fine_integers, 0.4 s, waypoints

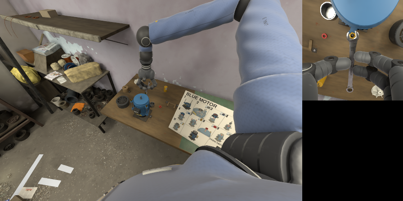R 691 -199 175, 1 1 -100, 53 85 1, 3, tips 0 -14 159, 15 12 160, -15 11 160. Base. Head -20 49. Camera 131 -32 710, 61 -22 -76, -34 -94 0
69117,-19877,17492,8669,30084,138,314,0,-1447,15905,1517,1162,16043,-1517,1073,16050,0,0,0,-3446,8545

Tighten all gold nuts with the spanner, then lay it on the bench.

68701,-20518,17581,10857,29378,143,0,0,-1119,15712,1517,824,15909,-1517,765,15835,26,-13,2,-3432,8529
